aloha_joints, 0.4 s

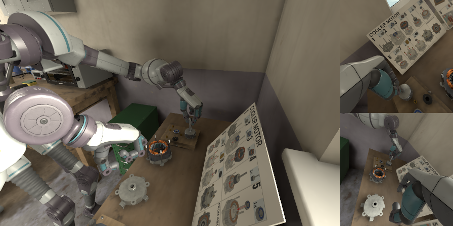R joints 76 54 -52 127 69 -69 9, 592 -107 195, 0 0 -100, 58 82 1, 21, tips 24 29 134, 25 87 136, 8 54 93. L joints 60 54 -37 113 49 -70 24, 711 270 115, 0 0 -100, -95 30 0, 0, tips 21 -45 153, 24 -70 155, 9 -54 84. Torso joints 458. Base. Camera 811 -359 535, -27 82 -51, 96 28 -4
[1.044, 0.940, -0.648, 1.967, 0.852, -1.215, 0.425, 0.00, 0.021, -0.045, 0.153, 0.024, -0.070, 0.155, 0.009, -0.054, 0.084, 1.328, 0.935, -0.916, 2.208, 1.199, -1.209, 0.150, 0.18, 0.024, 0.029, 0.134, 0.025, 0.087, 0.136, 0.008, 0.054, 0.093, 0.458, 0.000, 0.000, 0.000]

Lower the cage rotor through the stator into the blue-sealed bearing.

[1.055, 0.942, -0.643, 1.975, 0.861, -1.231, 0.427, 0.00, 0.023, -0.068, 0.144, 0.028, -0.047, 0.145, 0.009, -0.054, 0.080, 1.328, 0.937, -0.915, 2.210, 1.198, -1.208, 0.151, 0.18, 0.024, 0.029, 0.133, 0.025, 0.087, 0.135, 0.008, 0.054, 0.093, 0.458, 0.000, 0.000, 0.000]
